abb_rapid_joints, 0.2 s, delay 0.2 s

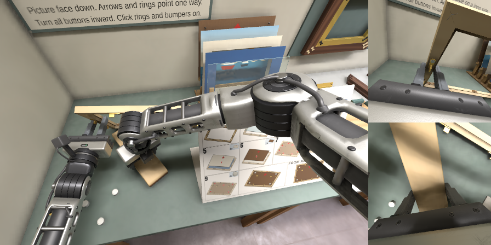R joints 77 -14 -111 74 -108 63 49, 366 164 38, 15 13 -98, 73 -68 2, 71. L joints -25 4 9 116 -7 -2 14, 438 304 129, 99 11 0, 11 -99 0, 22. Torso joints 483. Base. Head 5 50. Camera 117 6 532, 64 6 -77, 9 -100 0
T_ROB_R: MoveAbsJ [77.0,-14.1,-111.3,74.2,-107.9,62.8,49.3], vmax, fine, tool0;
T_ROB_R: g_MoveTo 71.4;
T_ROB_L: MoveAbsJ [-24.6,4.5,8.8,115.9,-6.9,-2.0,14.4], vmax, fine, tool0;
T_ROB_L: g_MoveTo 21.5;
Set_torso [483.4];
Set_base [0.0,0.0,0.0];
Set_head [5.0,49.9];

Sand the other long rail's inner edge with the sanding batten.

T_ROB_R: MoveAbsJ [74.8,-20.1,-109.6,60.3,-104.6,63.3,43.4], vmax, fine, tool0;
T_ROB_R: g_MoveTo 61.3;
T_ROB_L: MoveAbsJ [-24.6,4.4,8.9,115.9,-6.7,-1.9,14.6], vmax, fine, tool0;
T_ROB_L: g_MoveTo 0.0;
